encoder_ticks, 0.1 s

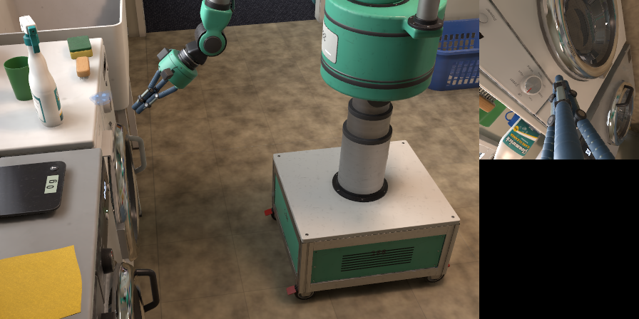R joints -6 9 80 77 4 -35 77, 739 59 757, 75 3 -66, -63 -23 -74, 2. Torso joints 154. Camera 654 1546 1637, -11 -80 -59, -99 15 -2
1982,2154,2953,2925,2098,1650,2925,2,154

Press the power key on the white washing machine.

2044,2163,2946,2917,2053,1655,2904,0,154
